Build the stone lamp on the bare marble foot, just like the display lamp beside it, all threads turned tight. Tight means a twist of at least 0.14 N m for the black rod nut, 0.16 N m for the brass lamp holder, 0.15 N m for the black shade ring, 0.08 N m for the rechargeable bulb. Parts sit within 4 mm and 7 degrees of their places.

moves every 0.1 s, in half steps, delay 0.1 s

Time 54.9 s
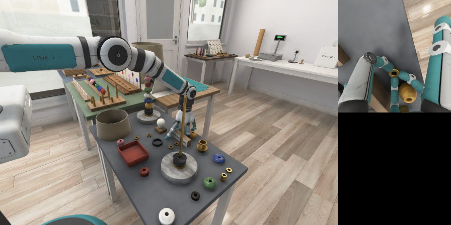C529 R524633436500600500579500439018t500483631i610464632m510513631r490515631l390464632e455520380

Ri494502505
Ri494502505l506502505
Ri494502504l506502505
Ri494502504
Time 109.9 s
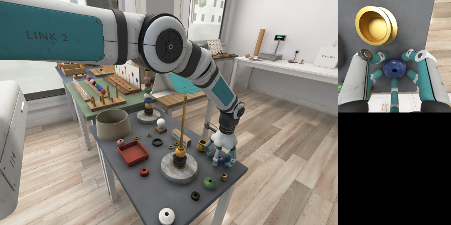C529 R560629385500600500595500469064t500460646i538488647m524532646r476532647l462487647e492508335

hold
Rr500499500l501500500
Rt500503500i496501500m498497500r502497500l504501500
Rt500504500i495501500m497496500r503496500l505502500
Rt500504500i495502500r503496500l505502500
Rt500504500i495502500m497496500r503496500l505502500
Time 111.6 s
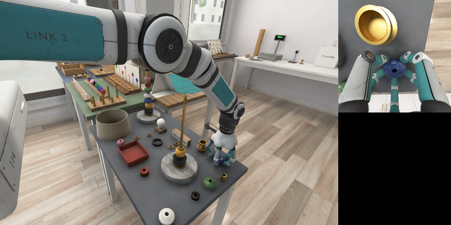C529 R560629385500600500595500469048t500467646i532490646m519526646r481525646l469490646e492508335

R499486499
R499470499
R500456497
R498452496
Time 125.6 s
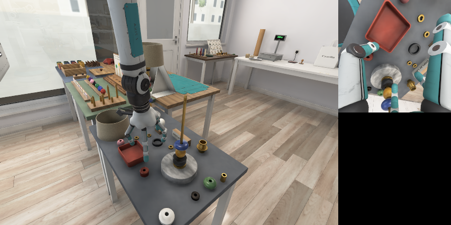C529 R481603386509598516590485540109t500434647i613464629m535549647r465549647l387463629e462443353

R477534580479452508500t500508500m493490500r507490500
R485524557486464506500t500508500m493490497r507490498
R491514536492476503500t500508500m493490493r507491494
R496504516497488503500t500509500m494491490r507491490
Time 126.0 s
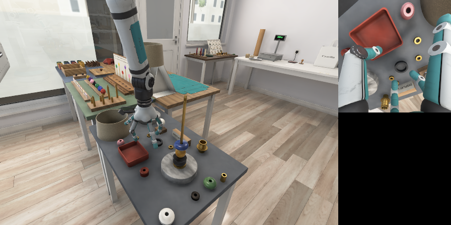C529 R476611403501600502570498571083t500444647i613464629m527537646r473538646l387463629e457456361

R497500503t500510499m494491489r506491488
Rt500511495m494492493r506492492
R500498497t500511491m494492496r506492496
Rt500511489m495494499r502497499
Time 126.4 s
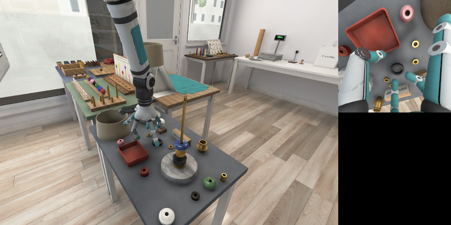C529 R475612405500600500566500575052t500458644i613464629m518524634r482525633l387463629e456459362

Rt500510490m498497499r502497499
Rt500510495m499498500r502497500
Rt500509498
Rt500502501m499499499r500499499
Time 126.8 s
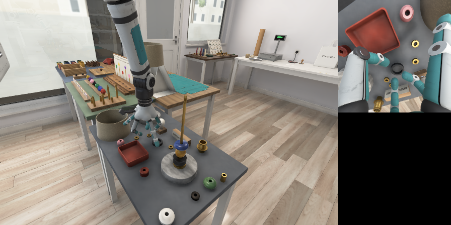C529 R475612405500600500566500575038t500470633i613464629m515520633r485521633l387463629e456458362

Rt500499499i498500502m496495497r503495497l501501501
Rt500502499i499500500m500499500r500499500l500500499
Rt500504499r500500501l500500499
Ri500500499m501502501
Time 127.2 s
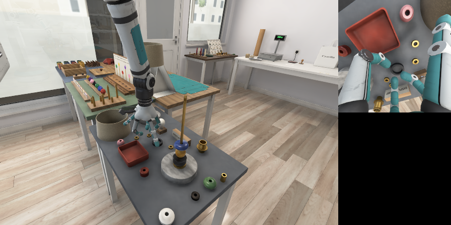C529 R475612405500600500566500575031t500473633i612464630m512517631r487518631l388464630e456458362

Ri483505512
Rm500501500
Ri483505511
Ri485505508
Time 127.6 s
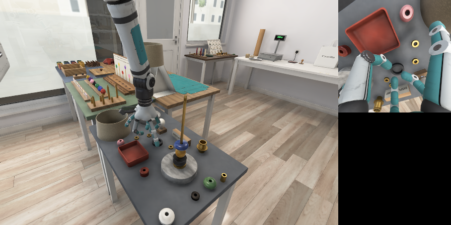C529 R475612405500600500566500575030t500477632i600467638m513519632r486519633l388464629e456458362

hold
hold
hold
hold
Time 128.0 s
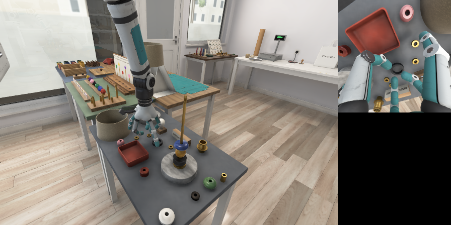C529 R475612405500600500566500575031t500477632i586472646m514519632r486519633l388464629e456458362

hold
R514514508500502500500
R528530517500504500500
R528548517500504500500
R520554513
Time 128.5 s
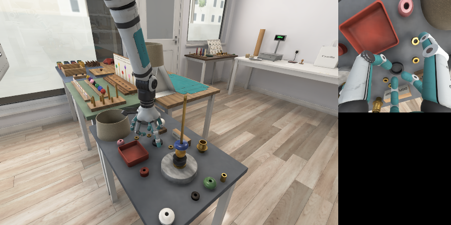C529 R478615407500600500567500574031t500477632i586472646m514519632r486519633l388464629e458463362

R510548507
R501534501
R499524499
R500518497
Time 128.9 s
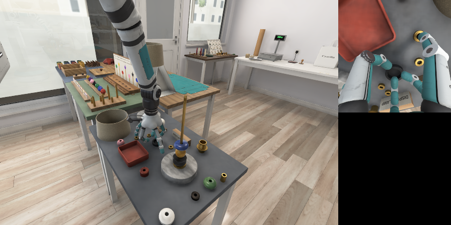C529 R481626410500600500568500573031t500477632i586472646m514519632r486519633l388464629e459475363

R500510497500502500500
Ri498501501
Ri495502503
Ri493503504
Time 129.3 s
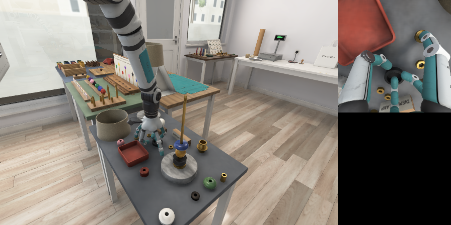C529 R481628410499600500568501573031t500477632i588471645m514519632r486519633l388464629e459478363

Ri491504505
Ri489505505
R503500500500504497500i487505505
R514502508498512496500i491504503
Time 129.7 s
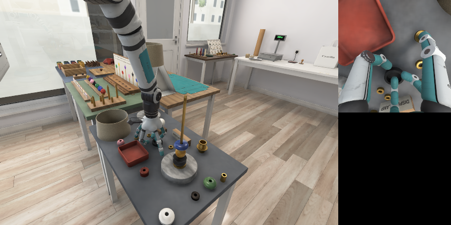C529 R481628410498600501568501573031t500477632i587472647m514519632r486519633l388464629e459477363

R522502515498522496500i495503501
R520504513498524496500i499504500
R514502508497522497500i501506499
R507496504497520497500i499509500
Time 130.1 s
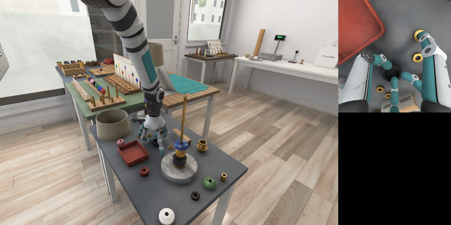C529 R484628413499600501577501564031t500477632i586470646m514519632r486519633l388464629e460480362

R504486501498516496500i496509501
R501468499i495505502
R500456497i498498501
R500456497i501494500
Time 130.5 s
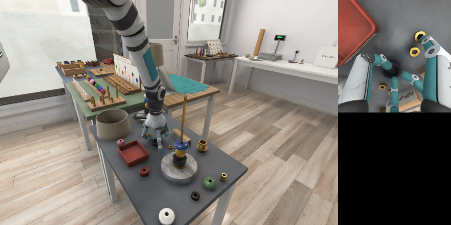C529 R486626414500600500583500556031t500477632i584479646m514519632r486519633l388464629e460478362

R500466497i502494500
R499482499
hold
hold
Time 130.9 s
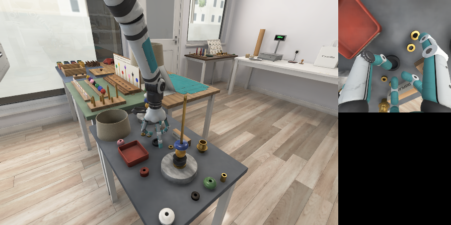C529 R486619414500600500583500556031t500477632i586473647m514519632r486519633l388464629e460471362

hold
R497494497500482500500i524492485
R491488497500462500500i521493488
R486484498500442500500
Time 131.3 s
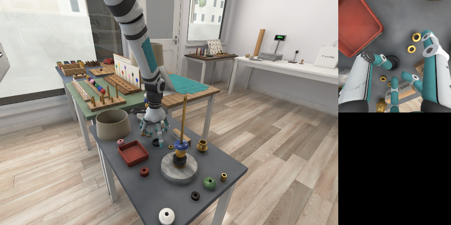C529 R485618414500600500577500563031t500477632i598469641m514519632r486519633l388464629e460471362

R481480496500426500500i510496491
R480478495500416500500
R479478497501414501500
R477480495500412500500
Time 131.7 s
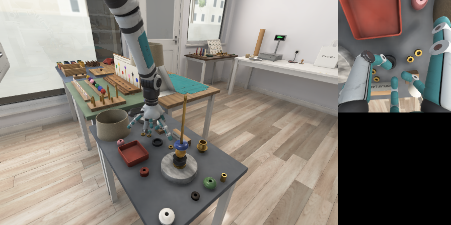C529 R481614413500600500524500597031t500477632i611463630m514519632r486519633l388464629e457465363

R479478497500410500500
R480478495500410500500i501500500
R480476495500412500500
R479478497500412500500
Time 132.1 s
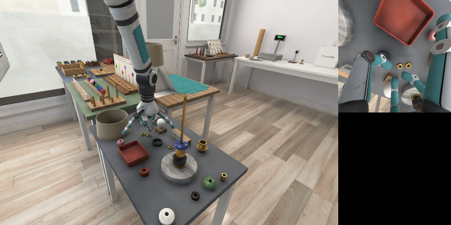C529 R477610413500600500465500594031t500477632i613463629m514519632r486519633l388464629e455461363

R477478498500412500500
R479480497500412500500
R482482499500410500500
R483490503500410500500
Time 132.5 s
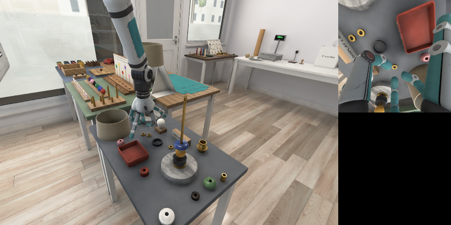C529 R472606413500600500410500544031t500477632i613463629m514519632r486519633l388464629e452456363

R483496509500412500500
R486502517500412500500
R488510522500410500500
R490518526500410500500
